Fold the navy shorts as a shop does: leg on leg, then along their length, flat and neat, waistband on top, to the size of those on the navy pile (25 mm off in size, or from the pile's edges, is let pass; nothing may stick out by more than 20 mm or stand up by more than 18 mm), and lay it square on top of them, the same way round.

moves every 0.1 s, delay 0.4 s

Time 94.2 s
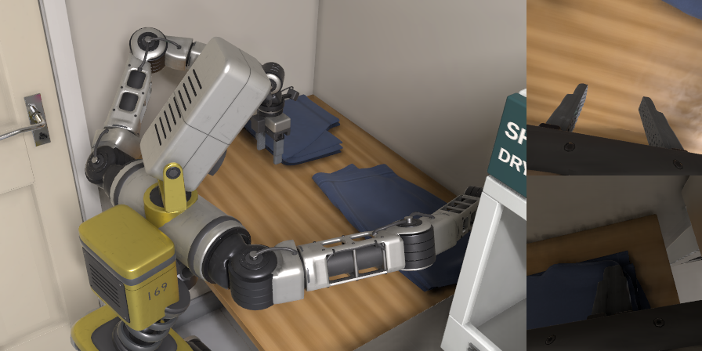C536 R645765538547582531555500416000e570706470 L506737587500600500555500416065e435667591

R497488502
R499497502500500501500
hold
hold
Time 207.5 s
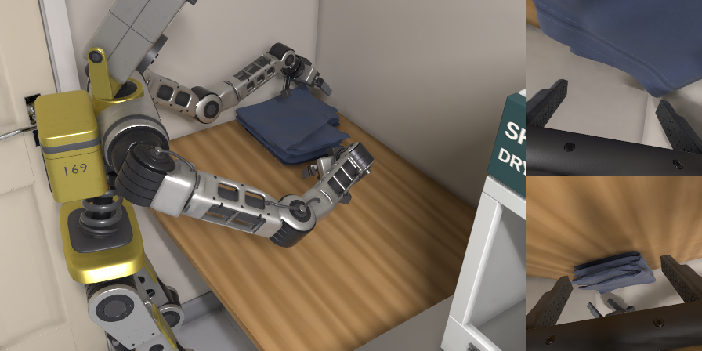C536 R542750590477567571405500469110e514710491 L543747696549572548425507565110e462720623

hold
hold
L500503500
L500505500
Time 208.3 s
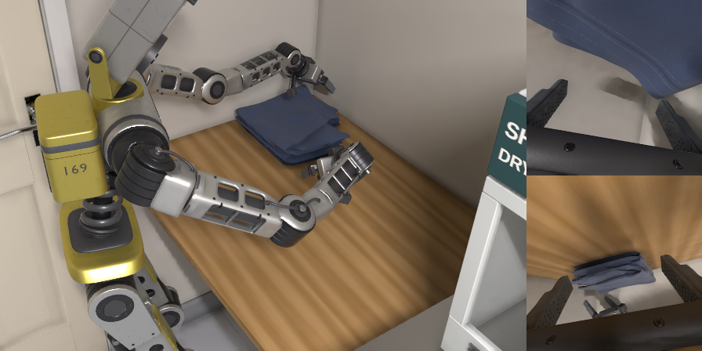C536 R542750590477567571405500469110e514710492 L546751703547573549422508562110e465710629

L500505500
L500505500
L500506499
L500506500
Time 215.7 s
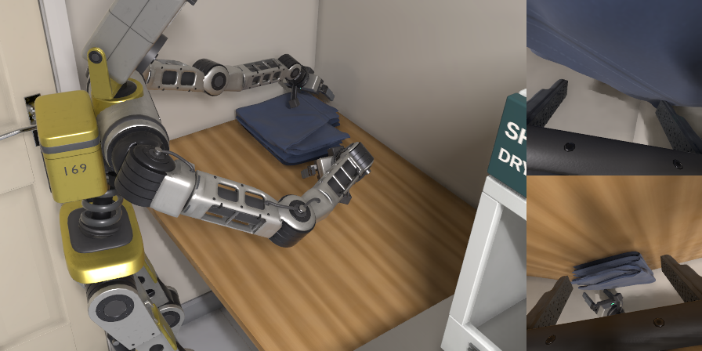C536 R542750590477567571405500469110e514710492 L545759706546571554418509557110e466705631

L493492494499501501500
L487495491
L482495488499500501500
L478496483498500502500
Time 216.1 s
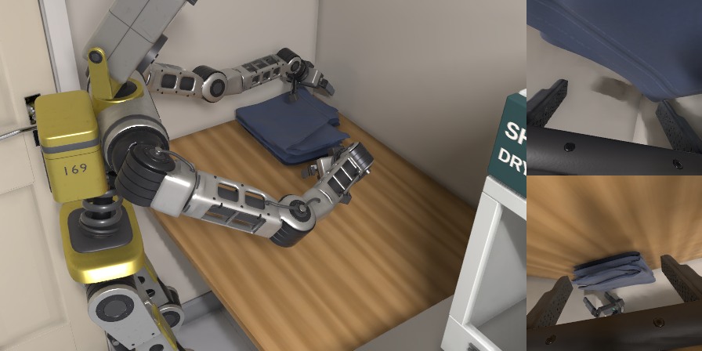C536 R542750590477567571405500469110e514710492 L545753705546571553418510557110e465709629

L475496482
L473498481498501501500
L472499480498501502500
L473499481498500502500
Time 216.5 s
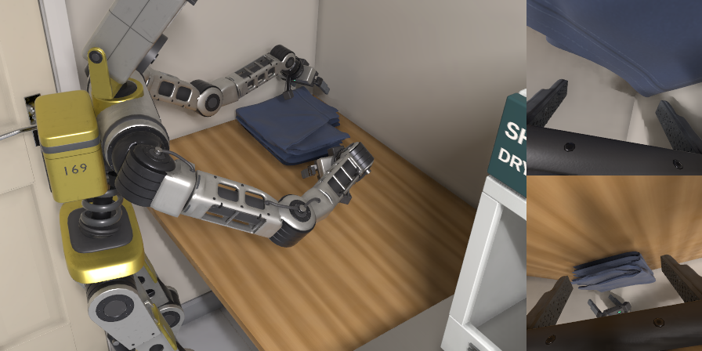C536 R542750590477567571405500469110e514710492 L540751701545573552419510558110e461719625

L475500483498500502500
L477501485498501502500
L478502485498501502500
L479502485498500502500
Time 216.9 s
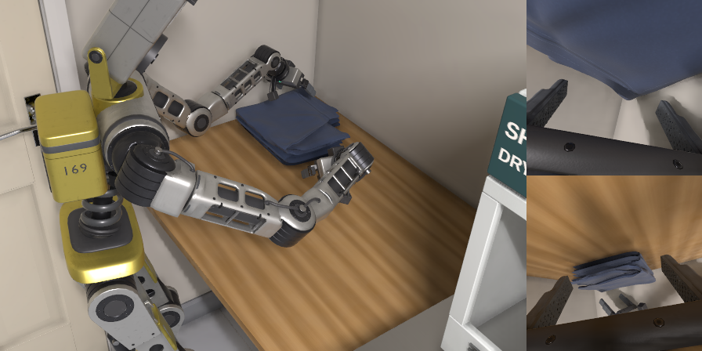C536 R542750590477567571405500469110e514710492 L529749694545575550419510558110e454731618

L480502486498500502500
L481502487
L482503487498500501500
L483503488498500502500
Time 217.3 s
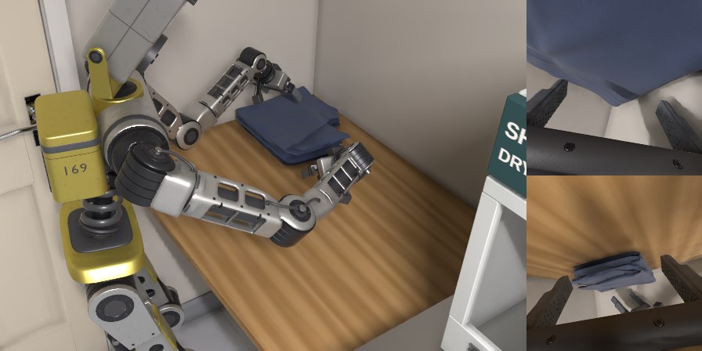C536 R542750590477567571405500469110e514710492 L518749686543577547420509559110e447737614

L484503490
L486503491499501501500
L489502493e496504493
L494501496499500501500e500501495
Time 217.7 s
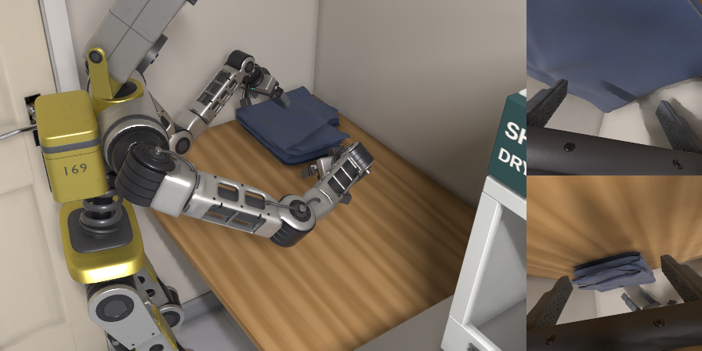C536 R542750590477567571405500469110e514710492 L508750679541579545419509559110e442742610

hold
hold
hold
L500500500
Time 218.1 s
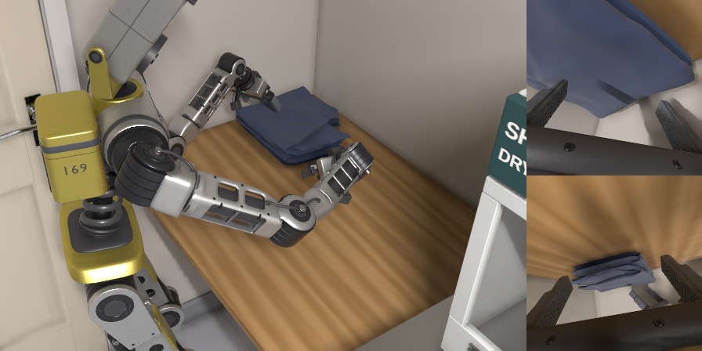C536 R542750590477567571405500469110e514710492 L503751675540581543420508559110e438744606

L499501498500502500500
L498502496500504501500
L497502495500505501500
L497501495501506501500
L497501496501506501500
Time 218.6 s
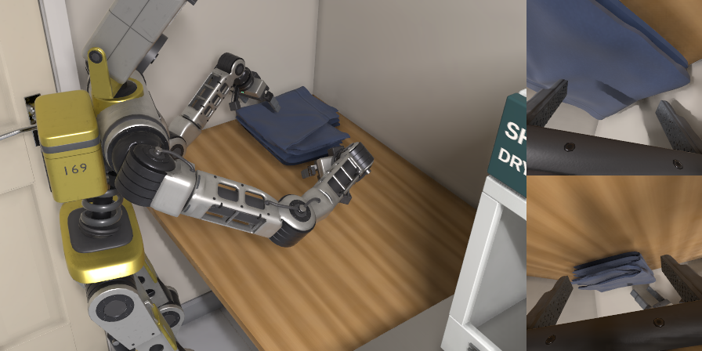C536 R542750590477567571405500469110e514710491 L502751675540581543420508559110e438744606

L497502496500505502500
L497502495500505502500
L497502495500505501500
L497502495500505501500
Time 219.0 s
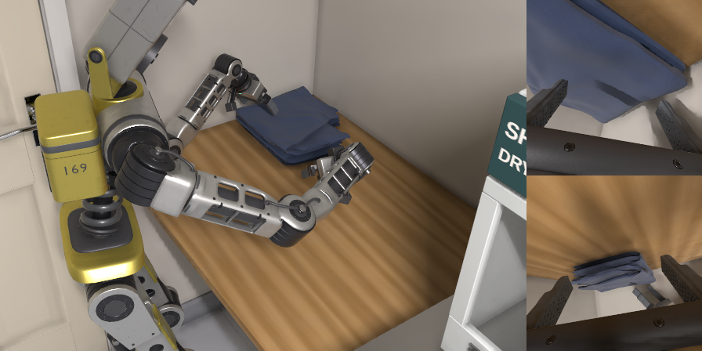C536 R542750590477567571405500469110e514710492 L501752673542582540424507565110e436745606

L497502495500505501500
L497502495500505501500
L497502495500505502500
L497502495500505502500
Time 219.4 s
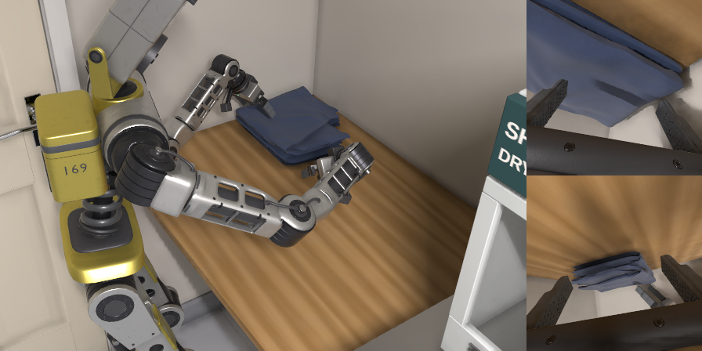C536 R542750590477567571405500469110e514710492 L499753671543582537430505571110e433746606

L497502495500506501500
L497502496500504501500
L499503498
L500505500500501500500
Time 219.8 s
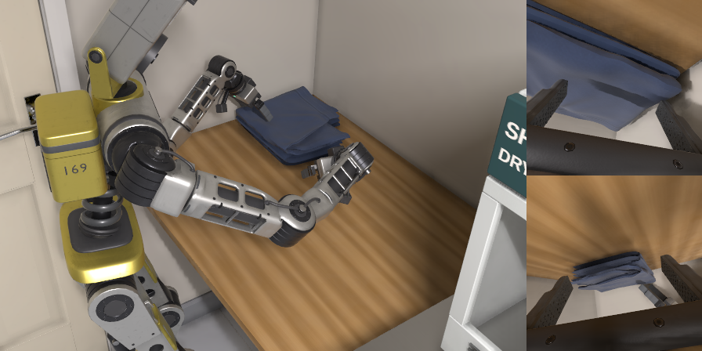C536 R542750590477567571405500469110e514710492 L498754668544583534435503576110e431746606

L500506500
L500505500
L500505500
L500506500
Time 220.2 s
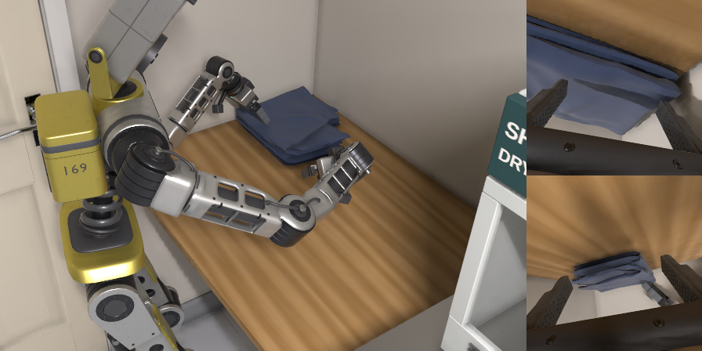C536 R542750590477567571405500469110e514710492 L497755667544584531439502580110e429747606

L500506500
L500505500
L500505500
L500506500
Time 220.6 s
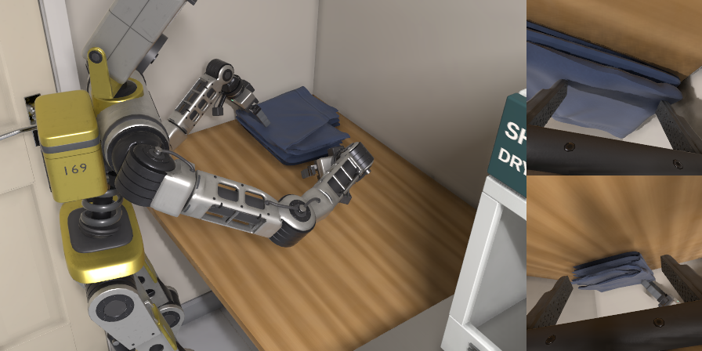C536 R542750590477567571405500469110e514710492 L497757667545584531440502580110e428747606

L500506500
L500507500
L500507500
L500507500
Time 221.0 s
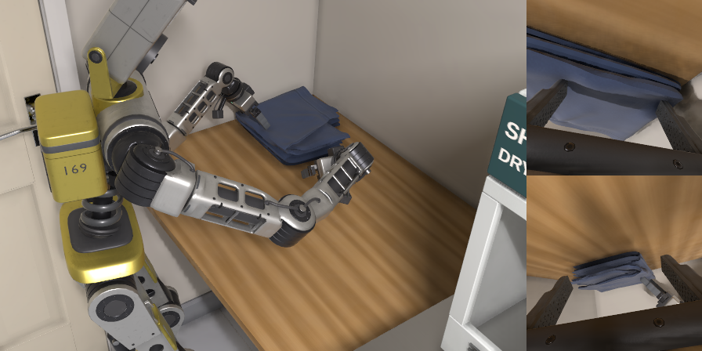C536 R542750590477567571405500469110e514710492 L497759667545584531440502580110e427747605

L500501501500500500500
hold
hold
hold
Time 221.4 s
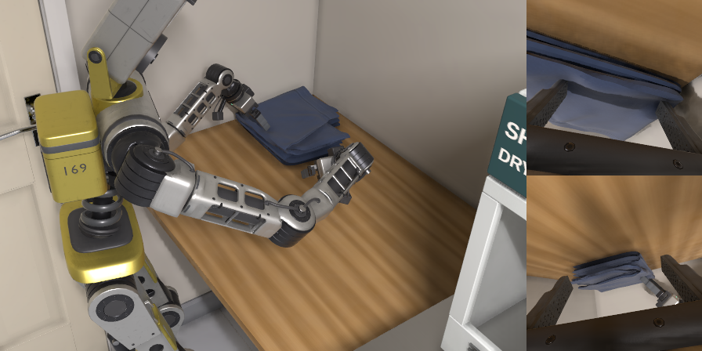C536 R542750589477567571405500469110e514710492 L497760667545583532440502580110e427748605

L500502500
hold
hold
hold
hold
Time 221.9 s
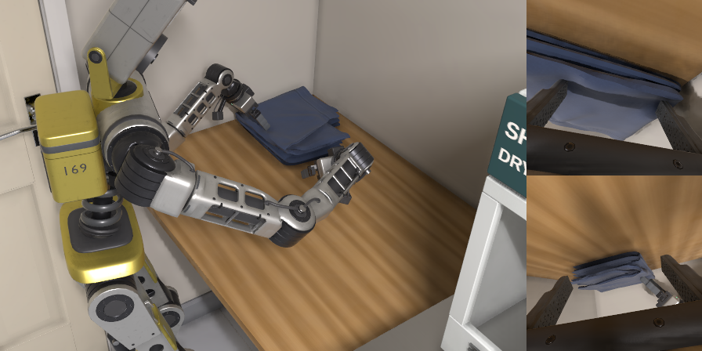C536 R542750590477567571405500469110e514710492 L497760667545583532440501580110e427748605

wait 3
L500499500
L500492500
L501487499
L504484496
L507485491
L510491484
L510495484
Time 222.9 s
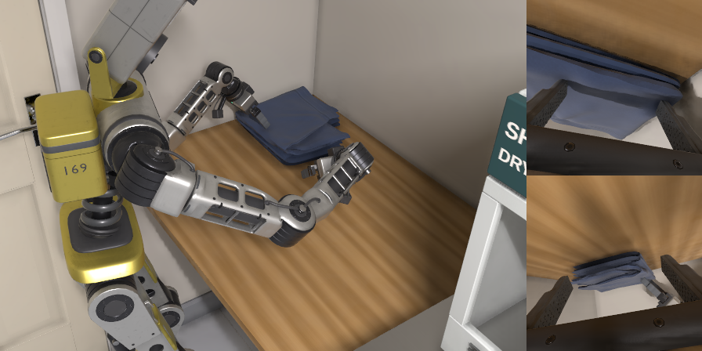C536 R542750590477567570405500469110e514710492 L497757667545583532440501580110e427747605

L506498492
hold
hold
hold
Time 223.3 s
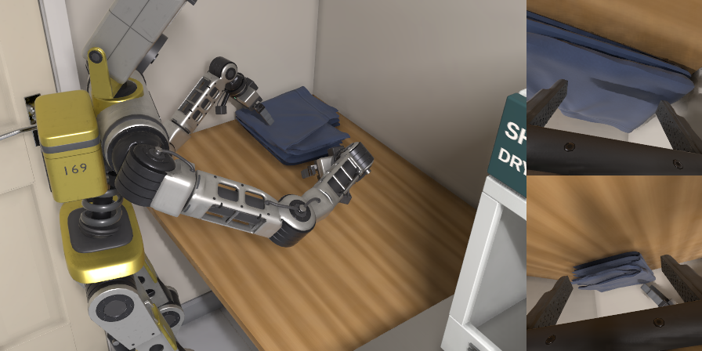C536 R542750590477567570405500469110e514710492 L500753663545583532440501580110e430747605

L504500494499500500460
L508500488499499501460
L511500484500499501460
L512501481500499501466
L514500479499499501500
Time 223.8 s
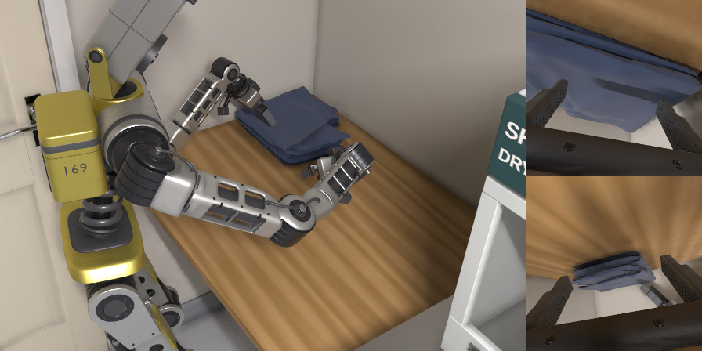C536 R542750590477567571405500469110e514710492 L501752661545583532440502580110e431747604

L515500478499499501500
L515501478499498502500
L514501478
L514500478499499501500
